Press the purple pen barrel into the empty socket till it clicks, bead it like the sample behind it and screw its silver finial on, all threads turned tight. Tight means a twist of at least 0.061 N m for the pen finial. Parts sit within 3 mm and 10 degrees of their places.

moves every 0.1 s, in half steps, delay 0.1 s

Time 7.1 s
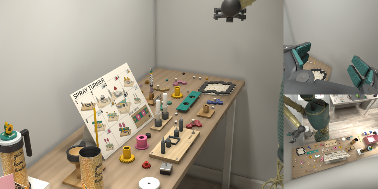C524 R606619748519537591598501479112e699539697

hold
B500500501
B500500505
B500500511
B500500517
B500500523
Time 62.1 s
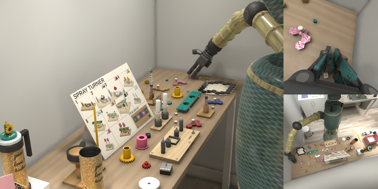C524 R570719813448582525544500590011e625607700

R498398489
R499392475
R497396457
R497408437
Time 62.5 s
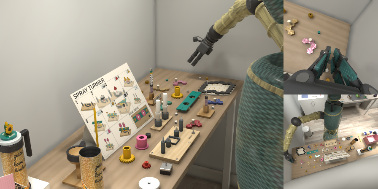C524 R570698809448582526544500590011e626593694

R494422421
R495440407
R496456397497498499500
R495470391
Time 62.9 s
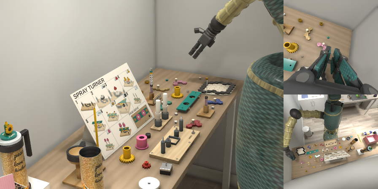C524 R570682792448582526544499590011e628572682

R493480388
R493484385500498500500
R494486386
R494486386497498499500
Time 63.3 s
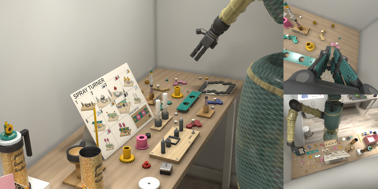C524 R569678768448581526544499590011e634556669

R494486386
R494484386
R494484386
R494486386500498500500
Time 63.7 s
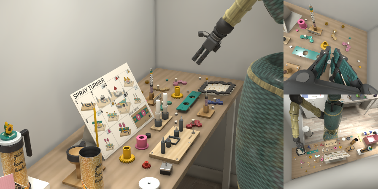C524 R568674744448582525543500590011e641545657

R493486388
R495484388
R494484386497498499500
R493484388
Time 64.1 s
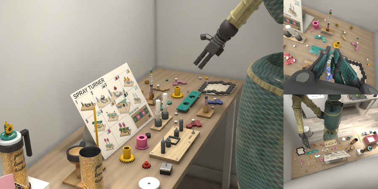C524 R567671719448581525543499590011e648536645

R494488394
R495496412
R496506432
R498518462
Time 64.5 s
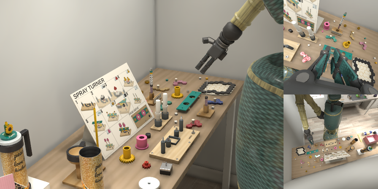C524 R566669698448582525542500591011e654531635

R500524484500498500500
R500520496
R499510498
hold
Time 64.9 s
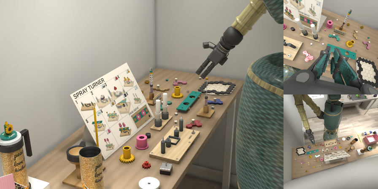C524 R566673695448582524541500591011e659533639

R499500498
hold
hold
hold
